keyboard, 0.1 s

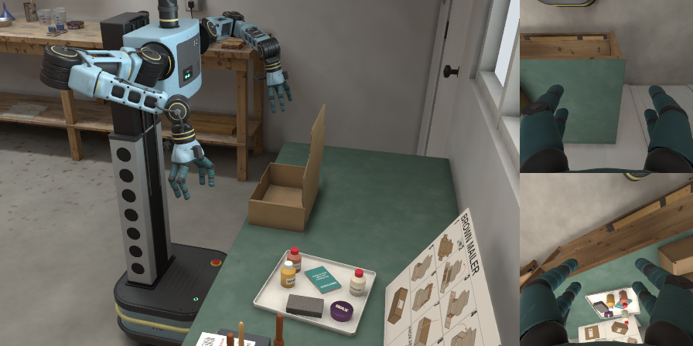R -172 676 1224, 16 98 -13, 64 0 77, 74, tips 18 -45 131, 19 45 130, -19 45 131, -19 -45 131. L 92 676 1908, 25 96 -9, 26 2 96, 112, tips 18 64 132, 19 -64 131, -19 -64 131, -19 64 131. Base. Camera 1619, 0 46 89, 100 -1 0

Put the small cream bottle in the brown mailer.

R> z2 thumb 0 -3 0 index 0 1 1 middle 0 1 1 ring 0 -2 1
